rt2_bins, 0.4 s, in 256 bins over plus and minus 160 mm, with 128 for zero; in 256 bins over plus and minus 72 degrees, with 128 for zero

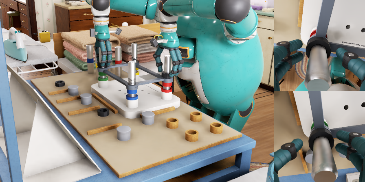R 457 -119 146, 2 3 -100, 8 100 3, 53, tips 0 -36 145, 12 35 146, -12 34 146. L 308 123 146, 0 -1 -100, 15 -99 1, 53, tips 0 36 145, 12 -35 146, -12 -34 146. Base. Camera 1012 1100 516, -47 -81 -35, -86 51 0

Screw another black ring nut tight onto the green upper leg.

0 129 128 128 126 128 216 146 128 128 128 128 128 128 128 128 128 128 128 129 129 128 216 147 128 128 128 128 128 128 128 128 128 128 128 128
